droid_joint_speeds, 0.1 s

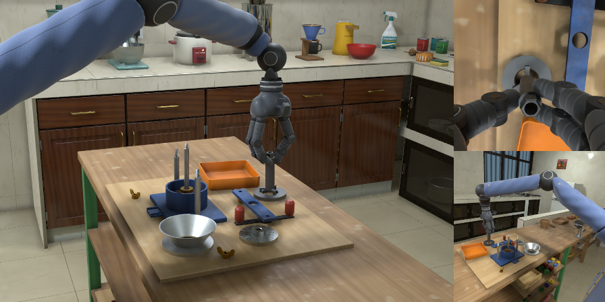R joints 121 0 -138 62 -69 47 -32, 958 -42 124, -2 -10 -100, -100 6 2, 12, tips 0 -21 175, 15 13 178, -15 14 178. Torso joints 549. Base. Camera 207 -1338 616, 41 86 -30, 90 -43 2

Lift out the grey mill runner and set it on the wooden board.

[-0.02, 0.01, 0.00, 0.00, 0.01, -0.01, 0.00, 1.00, 0.000, -0.057, 0.035, 0.000, 0.059, 0.025, 0.000, 0.064, 0.035, -0.001, 0.000, 0.000, 0.00]
